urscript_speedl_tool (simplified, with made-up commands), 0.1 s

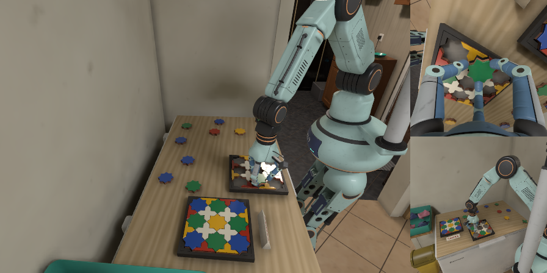R 183 531 594, 0 100 0, -100 0 9, 46, tips 0 -30 147, 27 16 147, -27 16 146. Base. Camera 591, -1 52 85, 100 1 0

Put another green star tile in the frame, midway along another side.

speedl(in_tool([0.000, 0.000, 0.000, 0.00, 0.00, 0.00]), a=5)
rq_move(200)
set_thumb([0.000, 0.000, 0.000])
set_index([0.000, 0.000, 0.000])
set_middle([0.000, 0.000, 0.000])
set_base([0.000, 0.000, 0.00])
